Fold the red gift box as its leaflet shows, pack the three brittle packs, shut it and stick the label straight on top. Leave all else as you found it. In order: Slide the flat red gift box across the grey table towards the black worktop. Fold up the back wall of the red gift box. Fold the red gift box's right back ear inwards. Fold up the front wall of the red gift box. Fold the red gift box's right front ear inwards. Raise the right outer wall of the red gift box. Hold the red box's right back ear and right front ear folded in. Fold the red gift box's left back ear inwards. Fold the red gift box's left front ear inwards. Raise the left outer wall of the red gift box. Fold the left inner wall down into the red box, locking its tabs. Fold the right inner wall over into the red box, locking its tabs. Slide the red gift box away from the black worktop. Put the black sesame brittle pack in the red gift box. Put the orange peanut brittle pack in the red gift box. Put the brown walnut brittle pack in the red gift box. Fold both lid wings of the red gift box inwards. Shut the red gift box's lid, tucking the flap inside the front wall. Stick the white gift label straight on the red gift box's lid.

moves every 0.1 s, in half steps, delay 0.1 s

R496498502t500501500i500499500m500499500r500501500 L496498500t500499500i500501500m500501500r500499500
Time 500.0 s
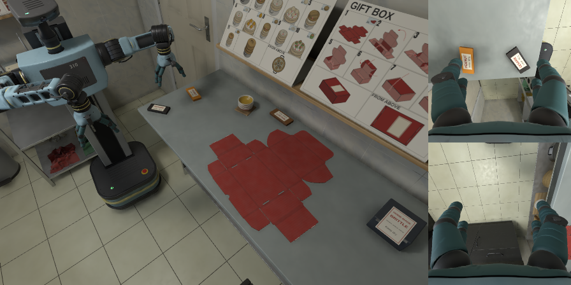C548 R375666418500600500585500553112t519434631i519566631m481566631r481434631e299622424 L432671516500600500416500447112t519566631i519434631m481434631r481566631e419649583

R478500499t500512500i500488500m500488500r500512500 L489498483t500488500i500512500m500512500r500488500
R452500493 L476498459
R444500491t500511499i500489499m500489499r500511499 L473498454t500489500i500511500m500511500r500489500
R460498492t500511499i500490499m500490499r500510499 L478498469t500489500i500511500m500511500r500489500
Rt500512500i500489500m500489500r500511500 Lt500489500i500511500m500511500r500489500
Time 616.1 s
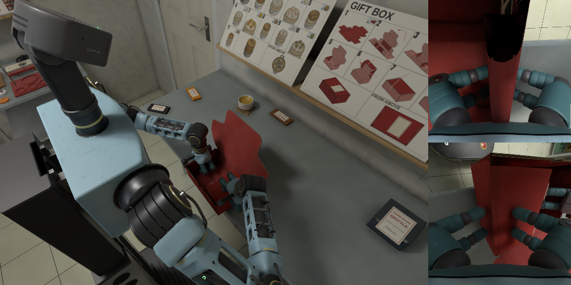C548 R499707373473588539450453573036t519473611i519526610m481526610r481473611e512647275 L471724415501600499444501583015t519515609i519485609m481484609r481516609e397663437

R498534502469500478500m500503502
R500528502467500476500i500502501
R498528500465500476500
R500530500465500476500i500501500
R500534500465500478500
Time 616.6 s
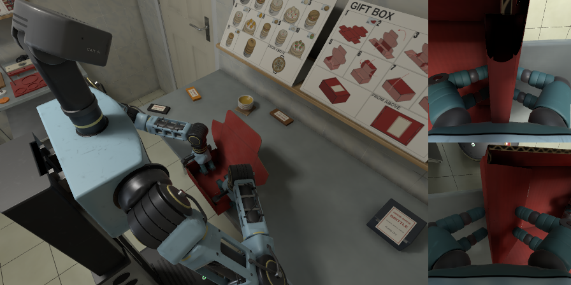C548 R499714373488598518445479581039t519473611i519528612m481528612r481473611e512653286 L471724415500600500443501583015t519515609i519485609m481484609r481516609e398663437

R500538498471500480500m500501500
R500540498479500485500
R500530498489500489500i500500499
R500516498494500496500
Rm500500499
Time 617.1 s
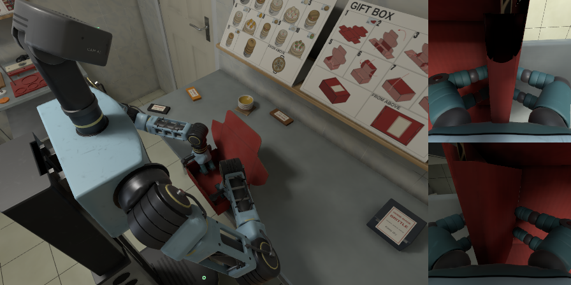C548 R500721372500600501444499583038t519473611i519527611m481528612r481473611e511657297 L471724415500600500444500583015t519515609i519485609m481484609r481516609e398663437

hold
R500500500
Rt500503498r500503498
R502500496i500501500
R504500494t500503498i500500501r500503498
R506498492t500499500i500500501r500503499
R507498490r500505500
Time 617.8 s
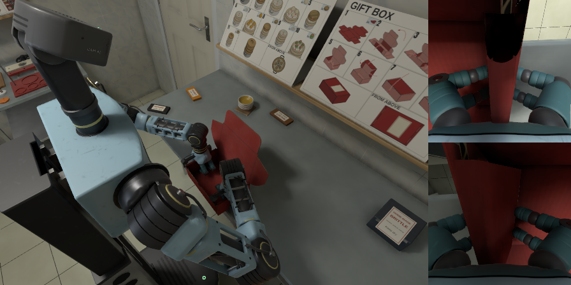C548 R500722372500600500444500583035t519476609i519527611m481527612r481476609e511657297 L471724415500600500444501583015t519515609i519485609m481484609r481516609e398663437

R504498492504500502500r500505500
R502500494506500504500i500499500r500505500
R502498496510500505500i500499500r500505500
R502498496510500507500i500499500r500505500
R502498496510500507500i500499500r500505500
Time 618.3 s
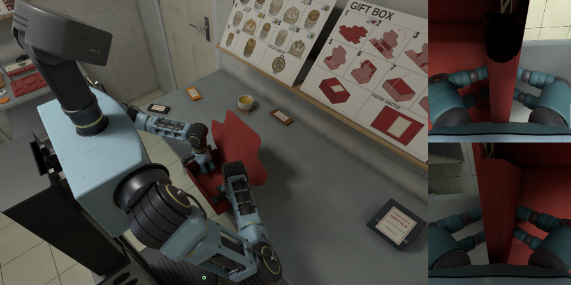C548 R501721371498600504443496582038t519474610i519528612m481528612r481483609e511656294 L471724415500600500444501583015t519515609i519485609m481484609r481516609e398663437

R502500496510500507500i500499500r500505500
R502500496510500507500t500503498i500495498m500495498r500503497
R500498496510500507500t500508496i500487494m500487494r500509493
Rt500512493i500480489m500480489r500514488
R500498498504500502500t500510494i500480488m500481488r500514488
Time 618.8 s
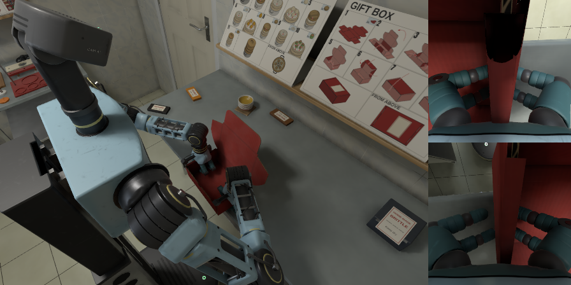C548 R501721371493599511444487582029t519480607i519525611m481524611r481487608e511655290 L471724415501600500444501583015t519515609i519485609m481484609r481516609e398663437

Rt500506496i500483490m500483490r500513489
Ri500489493m500489493r500512491
Rt500508495i500491493m500490493r500514493
R498498502t500509495r500517493
Rr500517492
